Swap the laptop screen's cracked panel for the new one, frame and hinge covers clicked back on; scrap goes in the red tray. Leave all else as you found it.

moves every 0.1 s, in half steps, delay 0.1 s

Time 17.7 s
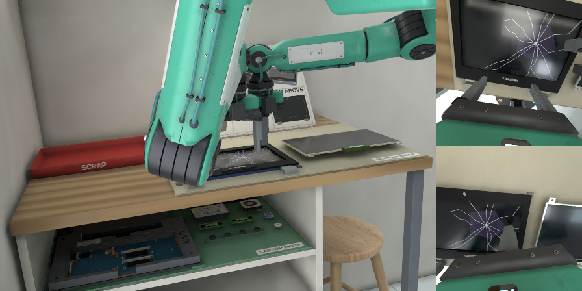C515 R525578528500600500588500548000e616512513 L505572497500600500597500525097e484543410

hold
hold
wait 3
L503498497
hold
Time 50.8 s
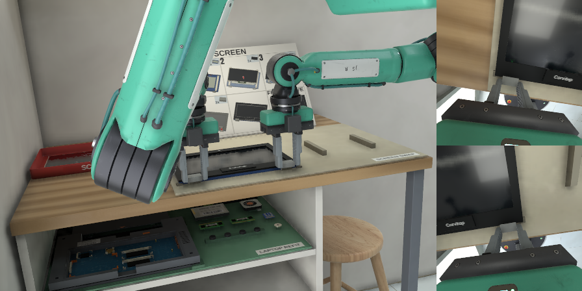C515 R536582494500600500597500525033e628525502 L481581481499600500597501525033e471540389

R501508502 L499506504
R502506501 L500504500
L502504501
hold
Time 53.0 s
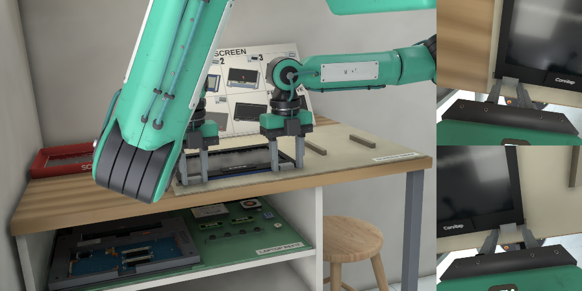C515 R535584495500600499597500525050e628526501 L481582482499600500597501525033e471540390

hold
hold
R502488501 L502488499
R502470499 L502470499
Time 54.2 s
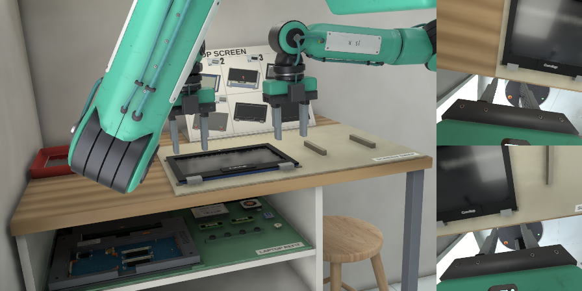C515 R537565492500600499597500525050e628519508 L481564478499600500597501525050e464536391

hold
hold
hold
L501500498
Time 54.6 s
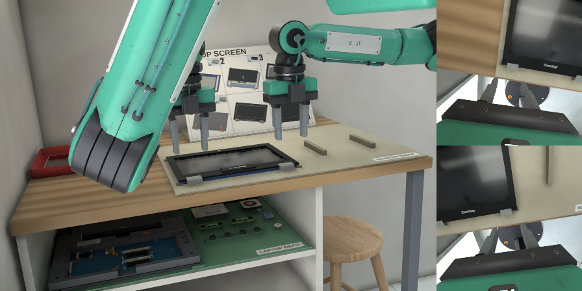C515 R537565492500600499597500525050e628519508 L481563478499600500597501525050e464536391

hold
hold
hold
hold
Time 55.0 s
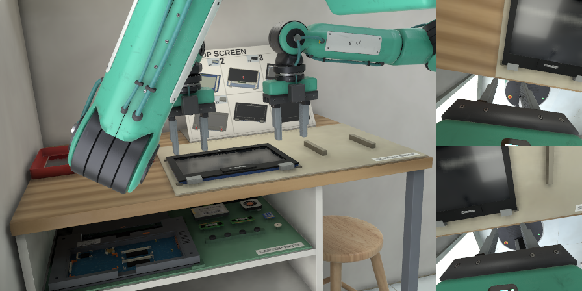C515 R537565492500600499597500525050e628519508 L481564478499600500597501525050e464536391

done
